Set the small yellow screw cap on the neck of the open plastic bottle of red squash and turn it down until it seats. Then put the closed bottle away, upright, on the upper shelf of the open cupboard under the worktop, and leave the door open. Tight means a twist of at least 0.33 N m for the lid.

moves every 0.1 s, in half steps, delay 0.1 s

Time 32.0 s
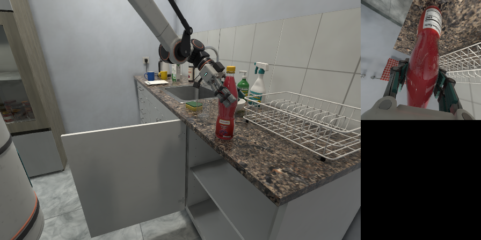C523 R550544408557564448568499574062e442435380

R496496499500500500540
R497496500500500500540
R497498500500500500534
hold
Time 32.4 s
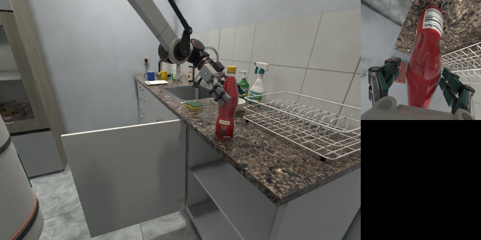C523 R550544408557563448568499574116e442435380

hold
hold
hold
R496504501494500494500
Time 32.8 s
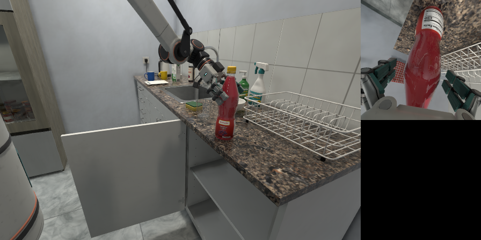C523 R550544408557563448568499574120e442435380

R494512503489498486500
R492520506484498482500
R489522506481500482500
R492518506483500483500
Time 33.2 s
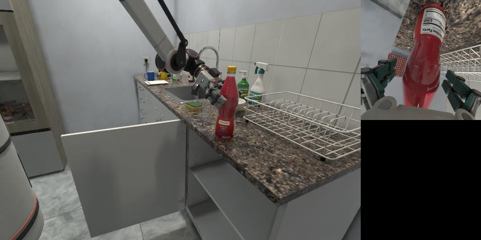C523 R548549409565550442567499574120e443443386

R494514503487500487500
R494506500493500493500
hold
hold
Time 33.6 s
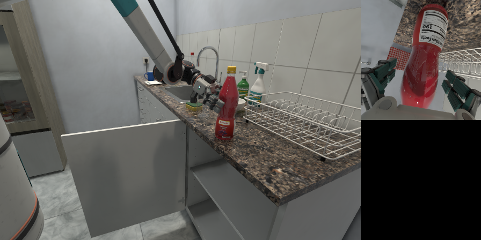C523 R548551410568542440567500575120e443449389

hold
R497496500500500500460
R497496500500500500460
R499496499500500500460
R497496497500500500460
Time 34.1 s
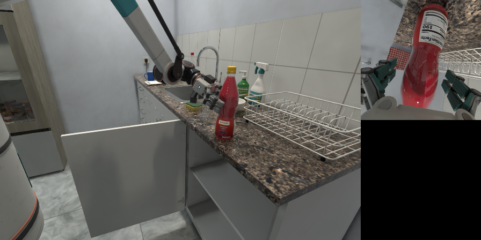C523 R548551410568542440567500575104e443449389

R497496497501500499460
R497496500501500499460
R497496500500500500460
R497496500500500500460
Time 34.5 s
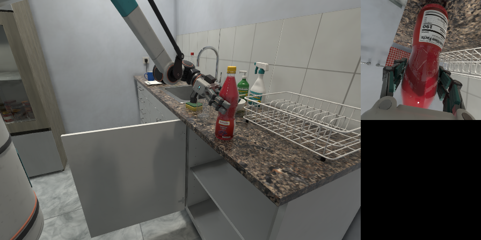C523 R548551410568542440567500575080e443449389

hold
R497496497500500500490
R497498497500500500490
R497498497500500500490
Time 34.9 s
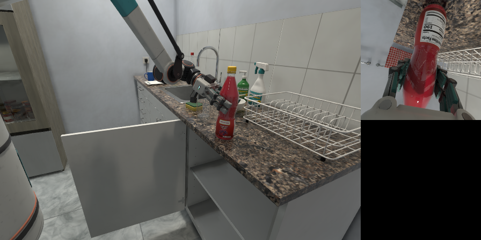C523 R548551410568542440566500575063e443448389

R499496499500500500490
R497488497500500500490
R497478497
R490460496500500497490
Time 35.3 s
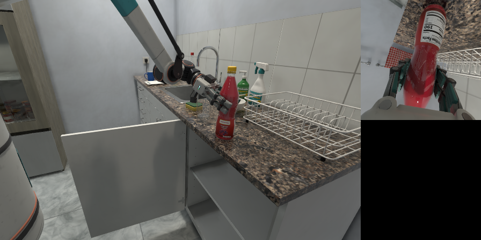C523 R548551410567543440567500575062e443447388

R480446495500500497490
R456448488500500500490
R431460479
R416476474
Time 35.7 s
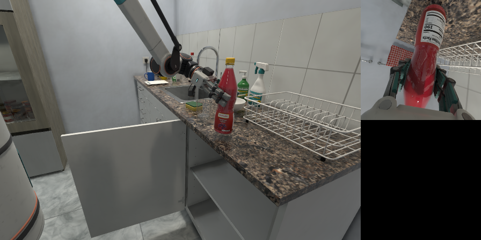C523 R542542408568543440566500575062e437436386

R412490472
R415498472
R416498474
R426496475
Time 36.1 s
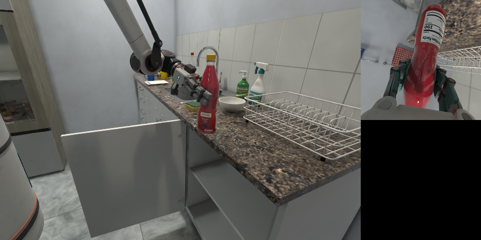C523 R523541402568542440566500575062e430429386

R440494481
R457496486
R472496492
hold
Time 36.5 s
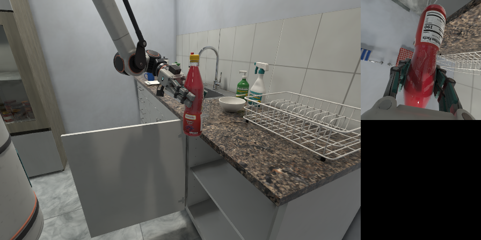C523 R512541398568542440566500575062e427426386

R493494499
R496494499
hold
hold
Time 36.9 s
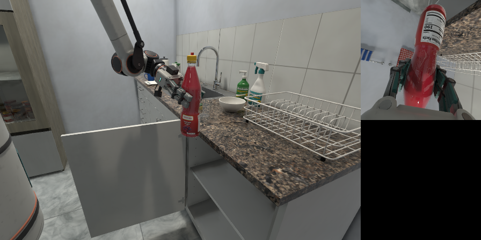C523 R511541398568542440567500575062e426426386

R497496500
R497504500e500514503
R496514499e499524501
R496520499e499530501
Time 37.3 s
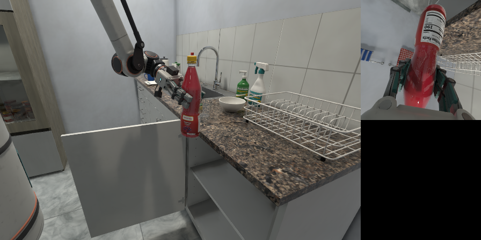C523 R511542398568543440567500575062e427427386

R496526499e500536503
R497534500e501544504
R497542500e501550504
R496548499e503554508
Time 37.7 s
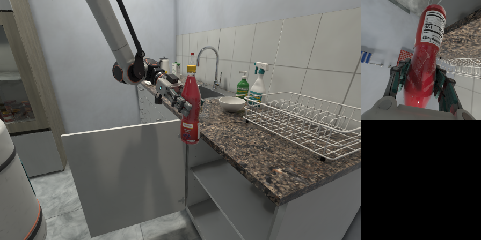C523 R511550398568542440567500575062e426435386

R496546499e503552508
R497542500e503550506
R497536500e500546503
R496534499e499544501
